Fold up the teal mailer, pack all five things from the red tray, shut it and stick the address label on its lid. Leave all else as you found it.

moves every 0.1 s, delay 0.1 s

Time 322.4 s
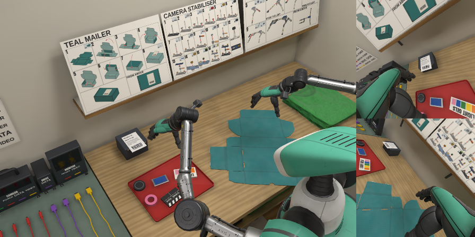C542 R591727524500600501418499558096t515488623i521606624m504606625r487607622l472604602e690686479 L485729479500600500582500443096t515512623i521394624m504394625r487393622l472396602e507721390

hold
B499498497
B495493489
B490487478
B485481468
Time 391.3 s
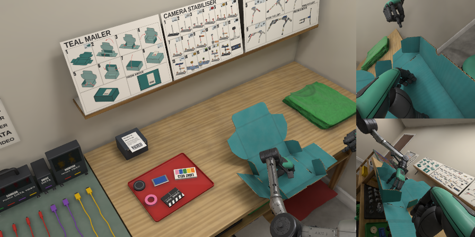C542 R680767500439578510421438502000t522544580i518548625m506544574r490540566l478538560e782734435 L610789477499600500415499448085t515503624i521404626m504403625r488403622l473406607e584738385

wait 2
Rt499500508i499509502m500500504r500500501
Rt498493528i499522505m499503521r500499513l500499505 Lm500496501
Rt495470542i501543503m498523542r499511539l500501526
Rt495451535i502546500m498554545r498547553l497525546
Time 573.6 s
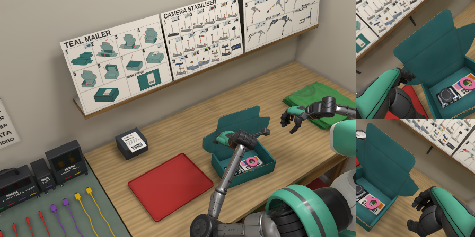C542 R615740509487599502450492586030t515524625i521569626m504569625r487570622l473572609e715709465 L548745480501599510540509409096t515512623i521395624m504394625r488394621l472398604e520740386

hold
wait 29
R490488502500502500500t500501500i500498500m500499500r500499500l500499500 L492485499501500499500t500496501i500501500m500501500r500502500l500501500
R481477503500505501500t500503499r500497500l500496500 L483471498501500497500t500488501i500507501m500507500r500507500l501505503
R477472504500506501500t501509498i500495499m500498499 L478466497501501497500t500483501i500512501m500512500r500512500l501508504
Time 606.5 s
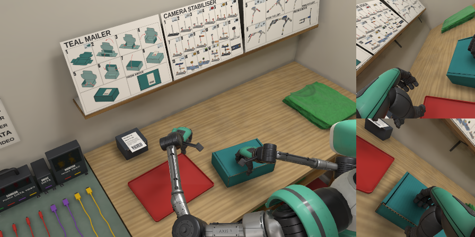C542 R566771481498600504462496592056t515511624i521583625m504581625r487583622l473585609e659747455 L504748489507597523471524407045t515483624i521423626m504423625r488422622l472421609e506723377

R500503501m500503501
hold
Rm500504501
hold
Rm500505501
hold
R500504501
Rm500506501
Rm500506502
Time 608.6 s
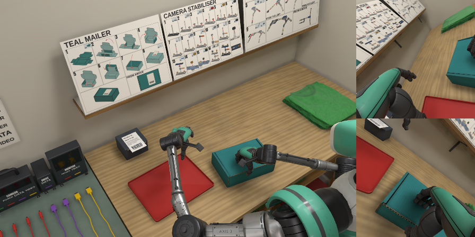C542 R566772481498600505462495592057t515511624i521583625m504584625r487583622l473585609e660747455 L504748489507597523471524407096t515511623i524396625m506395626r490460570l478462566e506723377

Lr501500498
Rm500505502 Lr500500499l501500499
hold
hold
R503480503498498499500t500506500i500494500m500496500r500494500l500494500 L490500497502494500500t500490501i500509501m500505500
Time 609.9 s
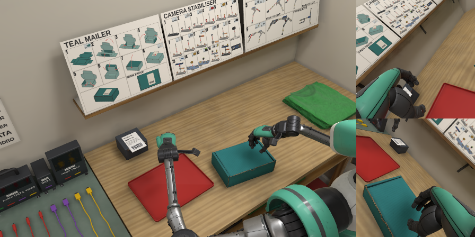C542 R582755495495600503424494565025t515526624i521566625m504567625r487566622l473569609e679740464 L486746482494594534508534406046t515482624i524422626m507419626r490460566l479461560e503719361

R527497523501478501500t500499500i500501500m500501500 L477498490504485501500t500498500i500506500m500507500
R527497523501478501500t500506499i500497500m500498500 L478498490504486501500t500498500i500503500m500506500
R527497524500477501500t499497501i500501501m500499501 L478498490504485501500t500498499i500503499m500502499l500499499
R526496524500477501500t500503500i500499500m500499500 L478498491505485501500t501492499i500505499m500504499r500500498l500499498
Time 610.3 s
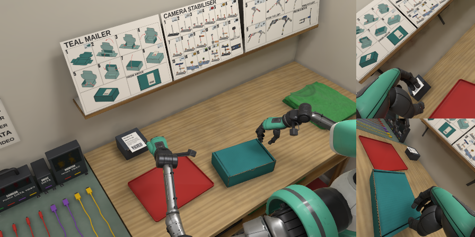C542 R594754505493600502407493537020t515530624i521565625m504566625r487565622l473568609e692735465 L476746478486592537528540413032t515477624i524430626m507429626r490460566l479461560e503718356

R526497523501478501500t500497501i500501500 L478498491505485501500t500499500i500501500m500501500r500500499l500500499
R526498523501478500500 L477499490504485501500t500496500i500502500m500503500l500500499
R525497522500479500500 L479499491503486501500t500503501i500497501m500500501r500500501l500500501
R515497513500487501500t500499500 L487499494502491500500i500498500
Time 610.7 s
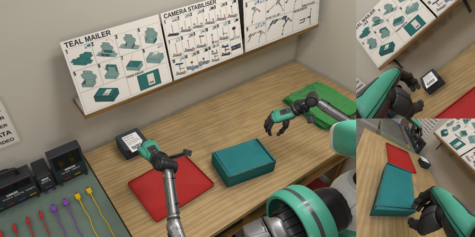C542 R605752515492600501400492504022t515529624i521565625m504566625r487565622l473568609e696730467 L466745474476589539545546424025t515473624i524433625m507432625r490460565l479461559e504719353

R505499504 Lm500499500
hold
hold
hold
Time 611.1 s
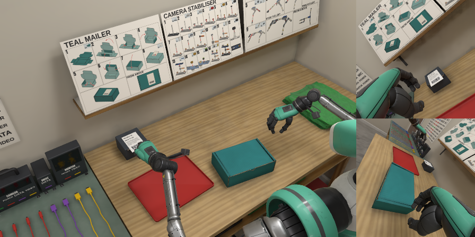C542 R607752517491600500400491497022t515528624i521565625m504566625r487565622l473568609e696728468 L464744473474588539549547427029t515475625i524431625m507431625r490460566l478461560e505721353

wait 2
R500500500500499500500 L501501501
hold
L500500500
hold
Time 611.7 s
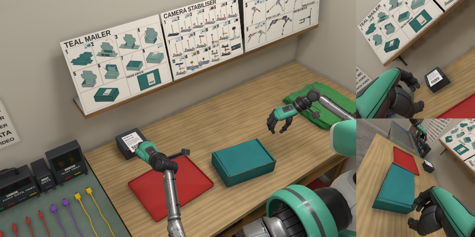C542 R607752517491600500401491496022t515528624i521565625m504566625r487565622l473568609e695728468 L464745473474588539549547427029t515475625i524431625m507431625r490460566l478461560e505721353

hold
B502500500
B509500500
B519500500
B526500500
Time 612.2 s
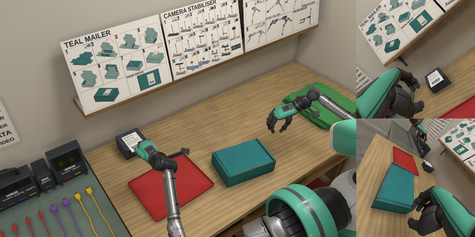C542 R607751518491600500401491496022t515528624i521565625m504566625r487565622l473568609e695728469 L463744474474588539549547427029t515475625i524431625m507431625r490460566l478461560e504721355

B531500499
B532500499
B529500500
B522500500
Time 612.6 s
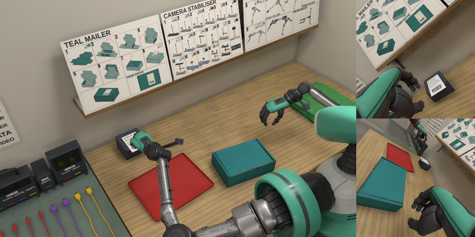C542 R601753532491600500400491496022t515528624i521565625m504566625r487565622l473568609e690728480 L457745488474589539549546426029t515475625i524431625m507431625r490460566l478461560e499721366

B514500500
hold
hold
hold
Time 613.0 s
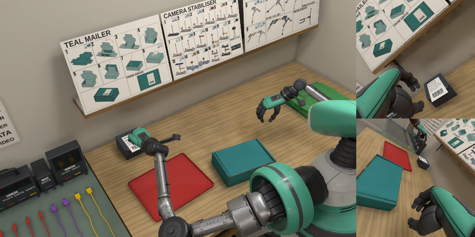C542 R599752536491600500400491496022t515528624i521565625m504566625r487565622l473568609e687728486 L455745492474589539549546426029t515475625i524431625m507431625r490460566l478461560e497721372

hold
hold
L501514506508500505500t500497500i500501500m500501500
L503527509516500510500t500497499
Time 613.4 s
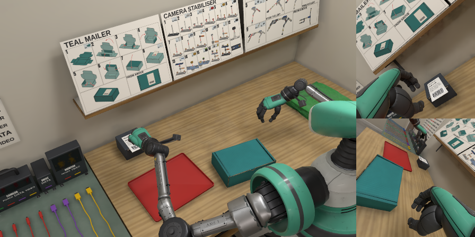C542 R599752536491600500401491496022t515528624i521565625m504566625r487565622l473568609e687728486 L455745493473588540549548427029t515475625i524431625m507431625r490460566l478461560e497721372

L504533509519500513500t500490498i500504499m500504499r500500499l501500499
L503532508519500513500t500498500i500503500m500503500r500499500l501500500
L502533509518500513500t500495499i500502500m500502499r500500499l500500499
L501534510517500512500t500503501i500500501m500501501r500500501l500500501
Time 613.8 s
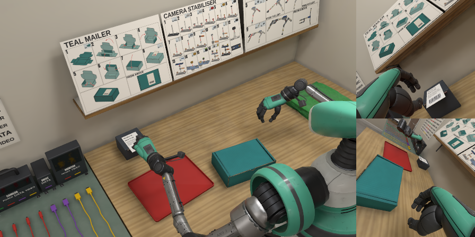C542 R599752536491600500401491496022t515528624i521565625m504566625r487565622l473568609e687728486 L456758497460568562538574444020t515469624i524434625m507434625r490460566l479461559e511743374

L497537514513500510500
L493538519509499507500i500501500
L494527520505499503500i500501500
L495513515502500501500
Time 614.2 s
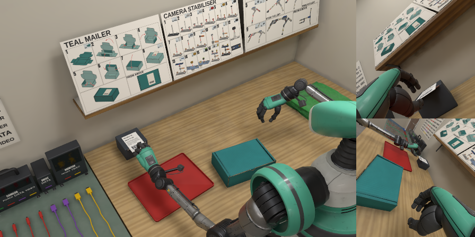C542 R599752536491600500401491496022t515528624i521565625m504566625r487565622l473568609e687728486 L454772504453551572528586457021t515471624i524435625m507435626r490460566l479461560e535759393

L493503510
L493501509
L494500510
L494499510
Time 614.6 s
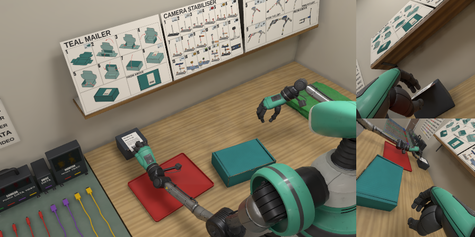C542 R599752536491600500401491496022t515528624i521565625m504566625r487565622l473568609e687728486 L451774509452550572527587458021t515471624i524435626m507435626r490460566l479461560e535757403

L496499507
hold
hold
hold
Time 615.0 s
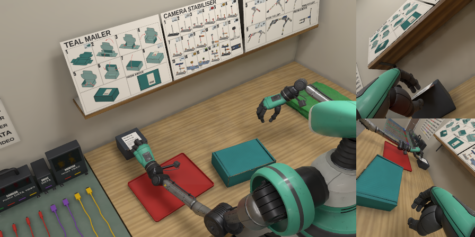C542 R599752536491600500401491496022t515528624i521565625m504566625r487565622l473568609e687728486 L450774512452550572527587458021t515471624i524435626m507435626r490460566l479461560e533755406

hold
hold
L499500499
hold
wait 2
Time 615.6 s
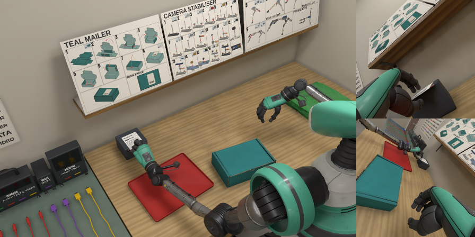C542 R599752536491600500401491496022t515528624i521565625m504566625r487565622l473568609e687728486 L450774511452550572527587458021t515471624i524435626m507435626r490460566l479461560e533755406

Lt500495500i500505500m500505500
Lm500506500
Lt500495500i500506500m500506500
Lt500495500i500506500m500506500
Lt500496500i500506500m500506500
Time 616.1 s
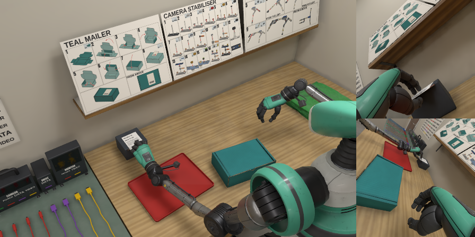C542 R599752536491600500401491496022t515528624i521565625m504566625r487565622l473568609e687728486 L450774511452550572527587458012t515467624i524440626m507440626r490460566l479461560e533755406

Lt500495500i500506500m500506500
Lt500495500i500506500m500506500
Lt500495500m500501500
Lt500496498m499504498
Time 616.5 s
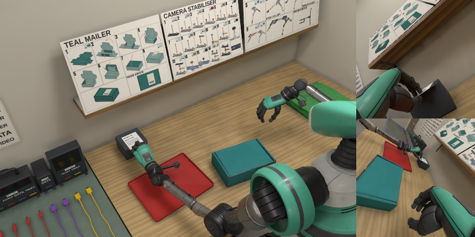C542 R599752536491600500401491496022t515528624i521565625m504566625r487565622l473568609e687728486 L450774511452550572527587458003t515463625i524446626m507446627r490460566l479461560e533755406

L500500501t501483494i498509496m499509495r500500498l500500498
Lt503473487i496514493m498515492r500500497
Lt504467483i495517491m498517490l501500497
Lt504470485r500500497l501499497
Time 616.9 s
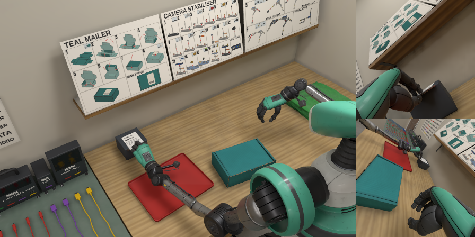C542 R599752536491600500401491496022t515528624i521565625m504566625r487565622l473568609e687728486 L450773511452550572527587458000t515460624i524448626m507447626r490460565l478461559e533755406

Li495517492m498517490r500500497
Lr500500497l501500498
Lr500500497l500500498
Ll500500498
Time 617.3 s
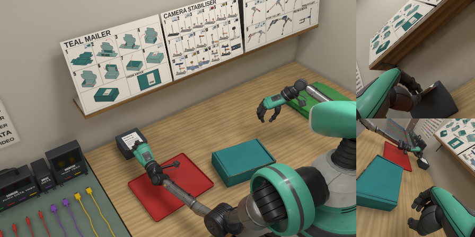C542 R599752536491600500401491496022t515528624i521565625m504566625r487565622l473568609e687728486 L449773512452549573527587459000t515459623i526448625m506448625r490460561l479460556e533755406

L501502499r500499497l500500498
L502497498
L503493497r500499498l500499498
L503488496
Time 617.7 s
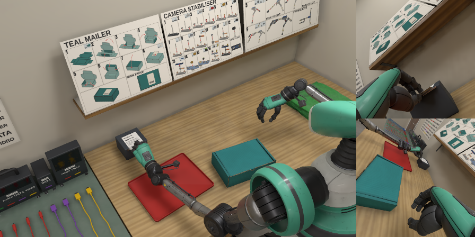C542 R599752536491600500400491496022t515528624i521565625m504566625r487565622l473568609e687729486 L449772512452550572527587459000t516459624i526449625m505449625r490459558l479460553e533755405

L504484494
L505479491r499499499l500499499
L506476490
L507475489
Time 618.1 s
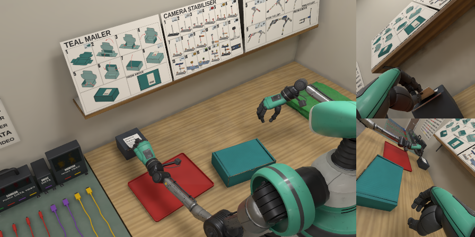C542 R599752536491600500401491496022t515528624i521565625m504566625r487565622l473568609e687728486 L451766509452550572527587458000t515459624i526450625m505449625r490459557l478459552e532757399

L508476488i493515492r500499499
L509477486
L510478485
L511480483
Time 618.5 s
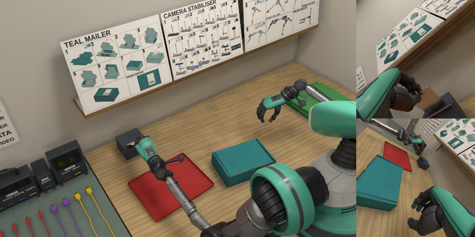C542 R599752536491600500401491496022t515528624i521565625m504566625r487565622l473568609e687728486 L455755504452550572528586458000t514459623i524450625m505449625r490458556l478458551e529757388

L510484486
L506492492
hold
hold
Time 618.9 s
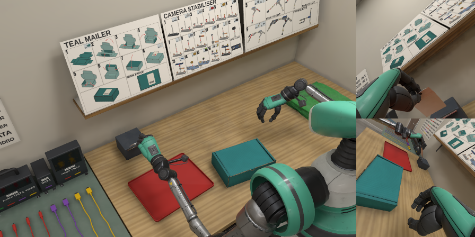C542 R599752536491600500401491496022t515528624i521565625m504566625r487565622l473568609e687728486 L458749498452550572527587458000t514459623i523449625m505449625r490458556l478458551e527756380

hold
L500499500
L502499500
L522498501500501500500
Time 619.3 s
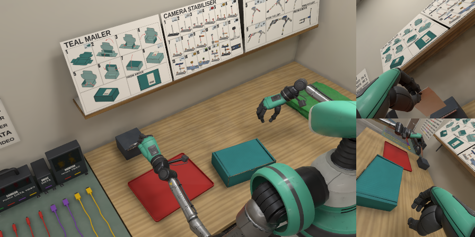C542 R599752536491600500401491496022t515528624i521565625m504566625r487565622l473568609e687728486 L458749498452550572527587458000t514459623i523449625m505449625r490458556l478458551e527756380

L547498503500502500500e520510490
L561497504500503500500e527512490
L564496504500503500500e531512493
L564497505500503500500e533511495
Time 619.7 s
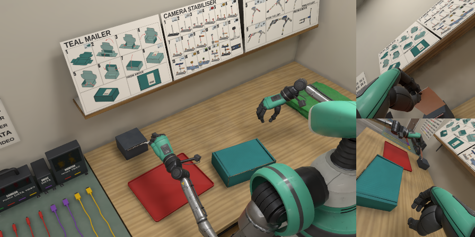C542 R599752536491600500400491496022t515528624i521565625m504566625r487565622l473568609e687729486 L475748499454550573526586457000t514459623i523449625m505449625r490458556l478458551e535760377

L564497505500503500500e535510497
L563497505500503500500e537509498
L563497504500503500500e532506497
L564497504500503500500e520502494
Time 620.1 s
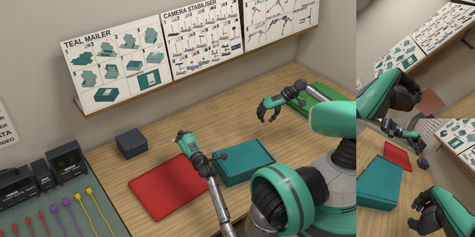C542 R599752536491600500401491496022t515528624i521565625m504566625r487565622l473568609e687728486 L503747501457550575525586456000t514459623i523449625m505449625r490458556l478458551e550764375

L564497505500503500500e506500494
L563497505501504500500e495499497
L563498504e488499502
L563497504500503500500e495500507
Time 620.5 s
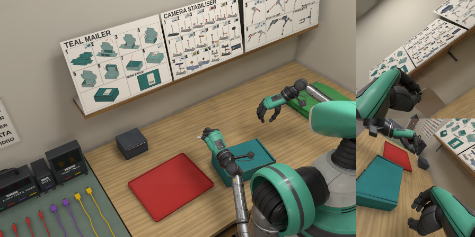C542 R599752536491600500401491496022t515528624i521565625m504566625r487565622l473568609e687728486 L531745503460550577523587456000t514459623i523449625m505449625r490458556l478458551e555765373

L563497505500504500500e500501513
L564497505500504500500e496501520
L562497504500503500500e489500527
L541498503499502500500e491499522
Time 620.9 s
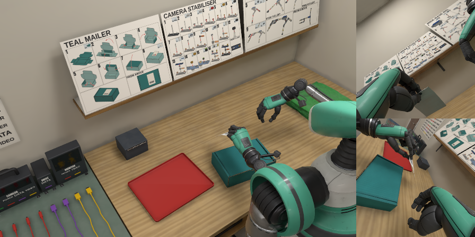C542 R599752536491600500401491496022t515528624i521565625m504566625r487565622l473568609e687729486 L559744505464549579521587455000t514459623i523449625m505449625r490458556l478458551e553765378

L516499502e496499509
hold
hold
L499500499
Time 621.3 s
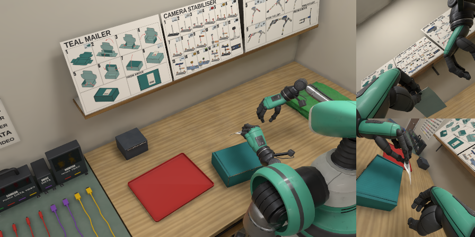C542 R599752536491600500401491496022t515528624i521565625m504566625r487565622l473568609e687728486 L569744506465550579520587454000t514459623i523449625m505449625r490458556l478458551e551765384

hold
hold
L499501500
hold
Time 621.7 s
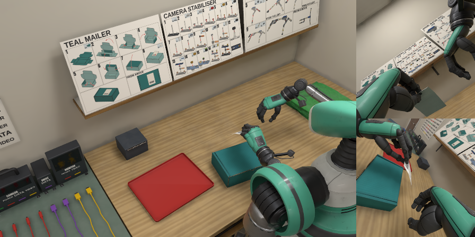C542 R599752536491600500401491496022t515528624i521565625m504566625r487565622l473568609e687728486 L569744506465550579520587454000t514459623i523449625m505449625r490458556l478458551e551765384

hold
hold
B497501499
B487505498
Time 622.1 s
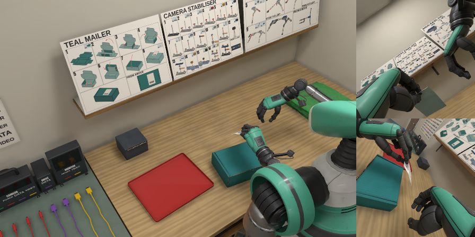C542 R599752536491600500401491496022t515528624i521565625m504566625r487565622l473568609e687728486 L569744506465550579520587454000t514459623i523449625m505449625r490458556l478458551e551765384

B473511495
B464515493
B462515493
B469512494
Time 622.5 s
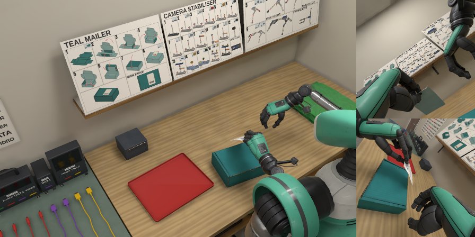C542 R602752523491600500400491498022t515528624i521565625m504566625r487565622l473568609e689728475 L571744494466550580519587454000t514459623i523449625m505449625r490458556l478458551e551765374

B484506497
hold
Lt504472486i496517492r500499500
hold
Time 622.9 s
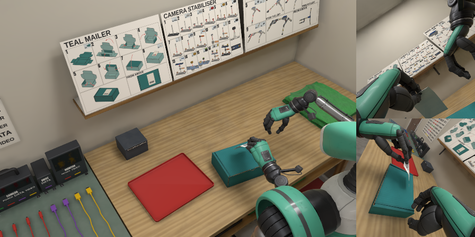C542 R603752517491600500400491498022t515528624i521565625m504566625r487565622l473568609e690728465 L572744488467550580519587454000t514459623i523449625m505449625r490458556l478458551e551765366

hold
hold
hold
hold
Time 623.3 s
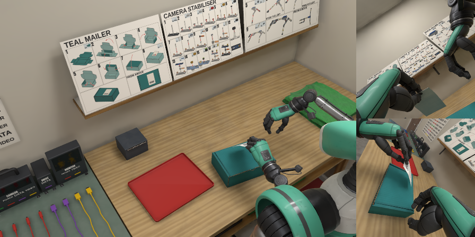C542 R603752516491600500400491498022t515528624i521565625m504566625r487565622l473568609e690728465 L572744487467550580519587454000t515459623i524450625m505449625r490457556l478458551e551765366

hold
L500500501
L500500499
L499507501
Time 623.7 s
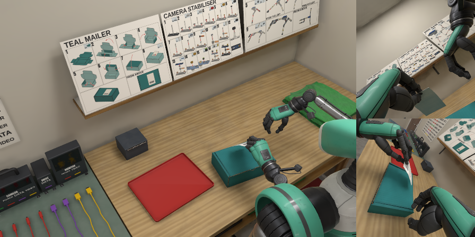C542 R603752517491600500400491498022t515528624i521565625m504566625r487565622l473568609e690728465 L572744488467550580519586453000t515459623i524450625m505449625r490457556l478458551e551765366

L499516505
L498522509
L498523509
R493501499500498499500 L500519504
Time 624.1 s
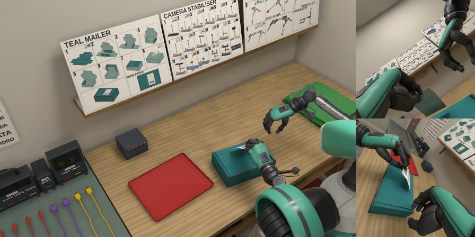C542 R603752517491600500400491498022t515528624i521565625m504566625r487565622l473568609e690728465 L572751490467550580519587454000t515459623i524450625m505449625r490457556l478458551e551765366

R484503498499496498500 L502514497
R480504497499495497500 L502513494
R479503497499495497500 L502513494
R479504498499495498500 L502514495i494518491m500515491
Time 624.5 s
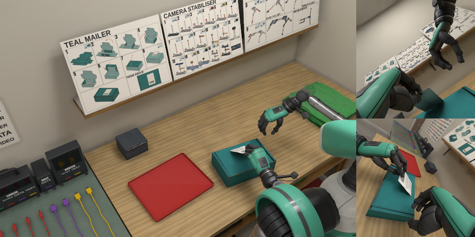C542 R597754516494600498400494493022t515528624i521565625m504566625r487565622l473568609e684728467 L572758489467550580519587454000t515459623i524450625m505449625r490457556l478458551e551765365

R480504498499495498500 L502513495
R480504498499494497500 L502513495
R479504498500494497500 L502513495
R479504497499495498500 L501514495
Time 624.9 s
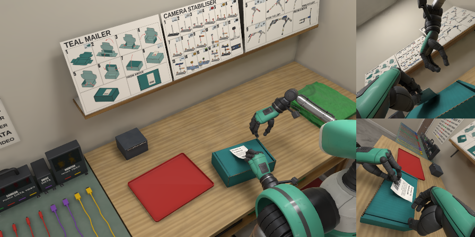C542 R588756515498600496401498484022t515528624i521565625m504566625r487565622l473568609e674727470 L573764487467550580519587454000t515459623i524450625m505449625r490457556l478458551e550765363

R479504497499495498500 L501513496
R476505494 L501509498
R471507489 L501503499
R468508487
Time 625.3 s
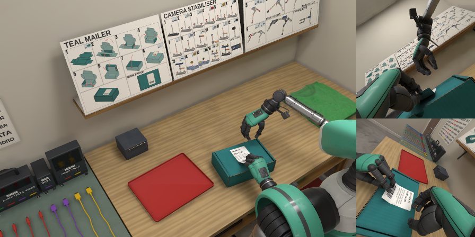C542 R578758513501600495402500479022t515528624i521565625m504566625r487565622l473568609e664726472 L574768486467550580519587454000t515459623i524450625m505449625r490457556l478458551e550764362

R468509487
R476516490
R485525493
R493522496
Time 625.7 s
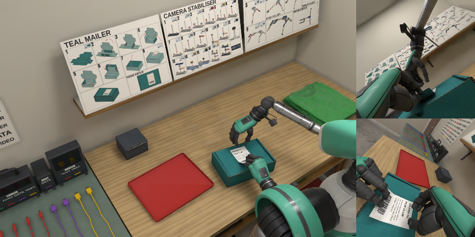C542 R566764508501600495402500479022t515528624i521565625m504566625r487565622l473568609e655727470 L573768486467550580519587454000t515459623i524450625m505449625r490457556l478458551e550764362

R498514499
R499509500
R500508500
R500505500m500500501
